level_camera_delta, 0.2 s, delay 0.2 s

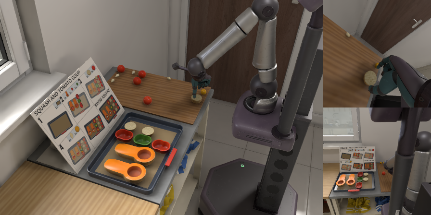R 181 1005 1368, 0 100 0, 36 0 93, 40, tips 15 9 125, 15 84 125, 6 44 74, -10 40 66, -21 39 59. Base. Camera 1080, 1 63 78, 100 -1 0

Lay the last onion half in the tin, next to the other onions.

R501536500500500500502t500498500i500501500m500500499r500500500l500500500 B500500500
